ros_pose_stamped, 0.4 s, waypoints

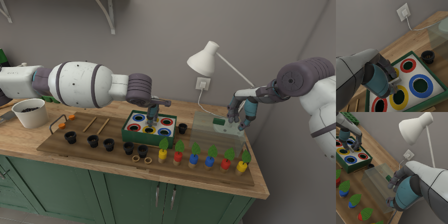R 672 -413 1144, -1 0 -100, 94 34 -1, 25, tips 21 35 153, 34 81 154, 9 81 154. L 755 -75 1028, 4 1 -100, -100 0 -4, 18, tips 21 -39 153, 34 -77 155, 9 -77 155. Base. Camera 171 -193 1488, 82 6 -56, 13 -99 8
right_pose: {position: {x: 0.6724, y: -0.4133, z: 1.1440}, orientation: {x: -0.575, y: -0.818, z: 0.001, w: 0.005}}
right_gripper: {position: 0.0251}
right_thumb: {thumb_x: 0.0215, thumb_y: 0.0353, thumb_z: 0.1532}
right_index: {index_x: 0.0338, index_y: 0.0807, index_z: 0.1543}
right_middle: {middle_x: 0.0090, middle_y: 0.0810, middle_z: 0.1543}
left_pose: {position: {x: 0.7550, y: -0.0749, z: 1.0283}, orientation: {x: -0.708, y: 0.706, z: -0.011, w: 0.021}}
left_gripper: {position: 0.0178}
left_thumb: {thumb_x: 0.0213, thumb_y: -0.0388, thumb_z: 0.1530}
left_index: {index_x: 0.0337, index_y: -0.0771, index_z: 0.1548}
left_middle: {middle_x: 0.0090, middle_y: -0.0768, middle_z: 0.1549}
base: {forward: 0.0000, left: 0.0000, turn_left: 0.000}

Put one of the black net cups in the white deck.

right_pose: {position: {x: 0.6722, y: -0.4133, z: 1.1443}, orientation: {x: -0.575, y: -0.818, z: 0.001, w: 0.005}}
right_gripper: {position: 0.0250}
right_thumb: {thumb_x: 0.0214, thumb_y: 0.0354, thumb_z: 0.1532}
right_index: {index_x: 0.0338, index_y: 0.0811, index_z: 0.1543}
right_middle: {middle_x: 0.0090, middle_y: 0.0811, middle_z: 0.1543}
left_pose: {position: {x: 0.7547, y: -0.0755, z: 1.0562}, orientation: {x: -0.708, y: 0.706, z: -0.011, w: 0.021}}
left_gripper: {position: 0.0185}
left_thumb: {thumb_x: 0.0215, thumb_y: -0.0382, thumb_z: 0.1531}
left_index: {index_x: 0.0337, index_y: -0.0776, index_z: 0.1549}
left_middle: {middle_x: 0.0089, middle_y: -0.0769, middle_z: 0.1548}
base: {forward: 0.0002, left: 0.0004, turn_left: 0.000}
